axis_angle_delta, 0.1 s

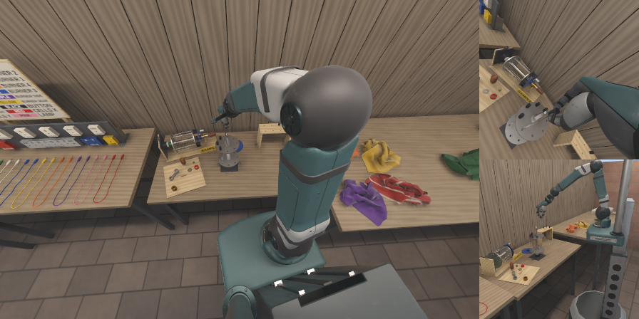R 566 72 411, 3 0 -100, 99 12 3, 2, tips 16 35 124, 16 58 125, 7 45 63. Camera 10 154 926, 56 -15 -82, -26 -96 0

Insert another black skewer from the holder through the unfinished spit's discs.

position: 0.1 0.1 -1.5; rotation: -0.78 -0.03 -0.63 0.2; gripper: 0.0; thumb: 0.1 1.1 -0.4; index: 0.2 -1.0 -0.4; middle: 0.0 -0.1 0.1
